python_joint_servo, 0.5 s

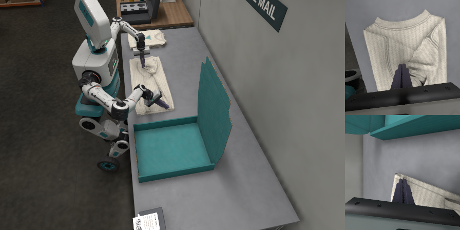R joints 96 44 -115 127 -144 62 -2, 501 -121 23, 64 18 -75, -72 -19 -67, 3. L joints 126 93 -128 141 87 -90 153, 271 339 30, 0 0 -100, 97 25 0, 2. Torso joints 276. Base. Camera 588 -1228 1181, -3 67 -75, 100 5 1
right.servo_j([1.678, 0.774, -2.007, 2.223, -2.514, 1.074, -0.037])
right.gripper.move(0.003)
left.servo_j([2.191, 1.621, -2.230, 2.464, 1.518, -1.565, 2.676])
left.gripper.move(0.002)
torso.move(0.276)
base.move(0.000, 0.000, 0.000)

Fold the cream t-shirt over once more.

right.gripper.move(0.000)
left.servo_j([2.213, 1.604, -2.193, 2.449, 1.589, -1.609, 2.675])
left.gripper.move(0.000)
